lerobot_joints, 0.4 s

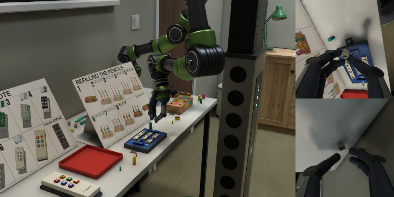R joints -1 24 49 -33 -88 -15, 617 -309 47, 41 -26 -87, 81 54 22, 18, tips 0 -18 145, 12 17 147, -12 17 147. L joints -38 -32 116 -1 -112 12, 209 153 82, 25 1 -97, -86 46 -21, 6, tips 0 13 145, 12 -14 147, -12 -6 146. Torso joints 762. Base. Camera -381 1338 604, 44 -84 -31, -88 -47 1
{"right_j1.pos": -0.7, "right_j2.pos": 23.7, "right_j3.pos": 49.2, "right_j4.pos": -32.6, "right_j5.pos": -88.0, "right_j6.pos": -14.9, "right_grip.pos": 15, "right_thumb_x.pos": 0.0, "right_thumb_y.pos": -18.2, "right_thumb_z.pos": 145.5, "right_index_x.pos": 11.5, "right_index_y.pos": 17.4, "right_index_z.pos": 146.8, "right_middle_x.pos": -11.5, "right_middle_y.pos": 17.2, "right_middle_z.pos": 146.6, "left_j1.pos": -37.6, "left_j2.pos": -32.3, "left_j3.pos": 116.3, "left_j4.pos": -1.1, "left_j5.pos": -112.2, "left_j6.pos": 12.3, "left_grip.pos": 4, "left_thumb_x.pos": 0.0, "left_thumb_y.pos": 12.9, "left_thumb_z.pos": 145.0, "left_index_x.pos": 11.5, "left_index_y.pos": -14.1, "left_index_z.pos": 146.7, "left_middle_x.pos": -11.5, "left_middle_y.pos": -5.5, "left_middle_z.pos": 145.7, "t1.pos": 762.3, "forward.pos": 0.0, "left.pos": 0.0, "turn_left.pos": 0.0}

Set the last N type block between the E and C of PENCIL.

{"right_j1.pos": -0.7, "right_j2.pos": 23.7, "right_j3.pos": 49.1, "right_j4.pos": -32.6, "right_j5.pos": -87.9, "right_j6.pos": -14.9, "right_grip.pos": 14, "right_thumb_x.pos": 0.0, "right_thumb_y.pos": -18.1, "right_thumb_z.pos": 145.5, "right_index_x.pos": 11.5, "right_index_y.pos": 17.5, "right_index_z.pos": 146.9, "right_middle_x.pos": -11.5, "right_middle_y.pos": 16.8, "right_middle_z.pos": 146.0, "left_j1.pos": -20.1, "left_j2.pos": -35.7, "left_j3.pos": 116.9, "left_j4.pos": 3.9, "left_j5.pos": -112.1, "left_j6.pos": 32.1, "left_grip.pos": 0, "left_thumb_x.pos": 0.0, "left_thumb_y.pos": 9.5, "left_thumb_z.pos": 143.9, "left_index_x.pos": 11.5, "left_index_y.pos": -9.4, "left_index_z.pos": 145.6, "left_middle_x.pos": -11.5, "left_middle_y.pos": -5.3, "left_middle_z.pos": 145.6, "t1.pos": 762.3, "forward.pos": 0.0, "left.pos": -0.1, "turn_left.pos": 0.0}
